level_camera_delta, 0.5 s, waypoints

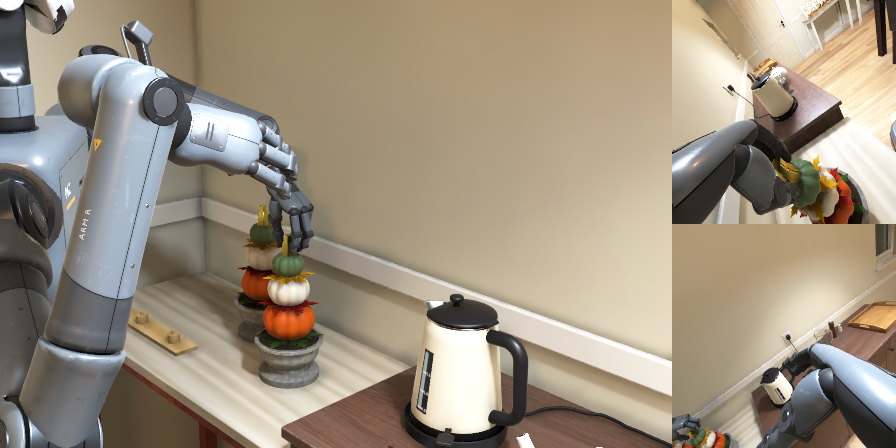R -113 210 944, 1 53 85, 99 10 -8, 96, tips 17 -13 122, 29 106 123, 6 107 125, -18 107 121. L -93 532 1588, -1 100 0, -71 0 70, 28, tips 17 -24 123, 26 -70 125, 6 -68 125, -14 -43 57. Base. Camera 833, 0 29 96, 100 -1 0

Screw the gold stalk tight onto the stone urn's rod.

R500500499500499500500t500500500 L500500499501432500501t500501500i500500500m500498500r500502509 B500500500
